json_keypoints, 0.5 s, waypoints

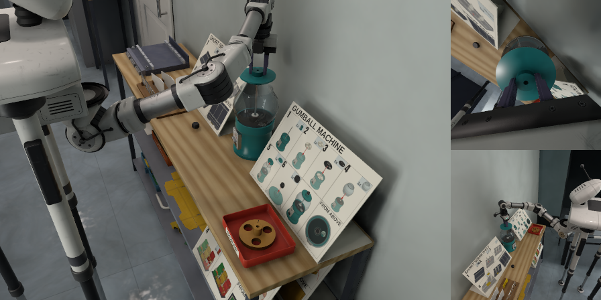R 812 92 329, 0 -1 -100, 83 -56 0, 37. Camera 197 -964 909, 34 72 -60, 91 -42 0
{"arm": {"points": [812.0, 92.9, 449.4, 788.4, 108.1, 329.3, 835.1, 76.2, 329.4]}}

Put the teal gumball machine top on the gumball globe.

{"arm": {"points": [812.2, 93.1, 436.9, 803.7, 97.9, 316.9, 820.2, 86.7, 316.9]}}
